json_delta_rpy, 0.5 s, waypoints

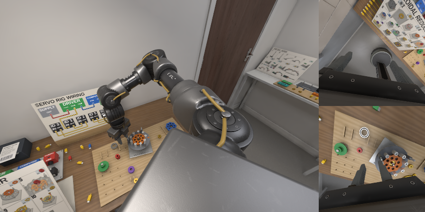R 462 -316 155, 0 0 -100, 2 -100 0, 36. L 522 359 445, 0 0 -100, 0 -100 0, 110. Base. Head -60 42. Camera 93 -72 753, 37 -64 -67, -87 -50 0

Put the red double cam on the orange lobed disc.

{"right": {"position": {"x": 27.2, "y": 53.8, "z": -77.9}, "rotation": {"roll": 0.0, "pitch": 0.1, "yaw": 0.1}}, "left": {"position": {"x": -0.4, "y": 0.1, "z": 0.2}, "rotation": {"roll": -0.1, "pitch": 0.0, "yaw": 0.0}}}
